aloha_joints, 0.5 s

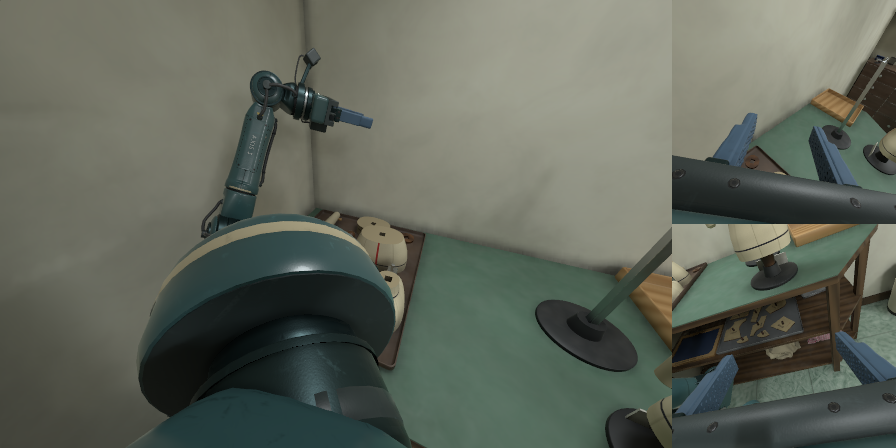R joints -23 20 44 126 -85 87 -53, 320 -314 809, 57 71 -42, 75 -66 -9, 110. L joints -37 61 100 99 -75 82 -23, 285 608 1129, 96 -11 -27, -11 -99 -1, 59. Torso joints 267. Base. Head 72 33. Camera 56 85 1215, 26 80 -54, 95 -30 0
[-0.639, 1.061, 1.748, 1.725, -1.314, 1.437, -0.405, 0.54, -0.408, 0.357, 0.774, 2.195, -1.483, 1.520, -0.923, 1.00, 0.267, 0.000, 0.000, 0.000, 1.261, 0.576]

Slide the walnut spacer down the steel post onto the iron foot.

[-0.650, 0.731, 1.644, 1.895, -1.420, 1.340, -0.513, 0.54, -0.408, 0.357, 0.774, 2.195, -1.483, 1.520, -0.922, 1.00, 0.266, 0.000, 0.000, 0.000, 1.261, 0.576]
